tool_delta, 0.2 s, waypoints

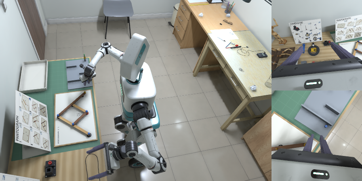R -313 1422 1170, -20 95 25, 77 0 63, 28. L -148 1132 369, -81 56 -14, -20 -4 98, 128. Base. Camera 1510, 7 78 62, 100 -8 0

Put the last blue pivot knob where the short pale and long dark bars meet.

R525519512494500518500 L500500500 B500500500
